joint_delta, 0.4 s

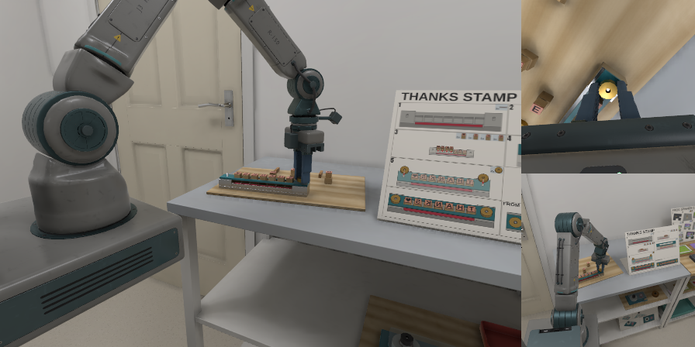R joints 4 32 -23 110 18 41 -10, 503 -179 55, 1 0 -100, -47 -88 0, 23. Torso joints 483. Base. Camera -148 -553 276, 76 59 -27, 61 -79 0

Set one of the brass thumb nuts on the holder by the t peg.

R437521414498576521808494
